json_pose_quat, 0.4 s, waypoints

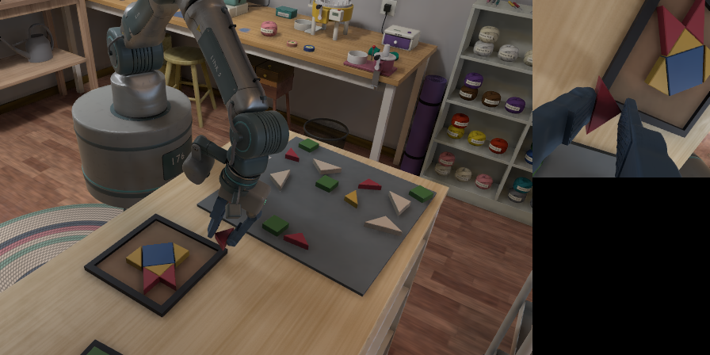R 512 -353 71, -30 -5 -95, -94 -15 31, 27. Base. Camera 874 -935 676, -34 75 -57, 89 45 6
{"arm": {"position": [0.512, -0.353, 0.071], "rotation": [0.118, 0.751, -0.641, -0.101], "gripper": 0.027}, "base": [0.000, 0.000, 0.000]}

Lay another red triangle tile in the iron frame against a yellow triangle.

{"arm": {"position": [0.413, -0.438, 0.062], "rotation": [0.080, 0.488, -0.857, -0.144], "gripper": 0.024}}
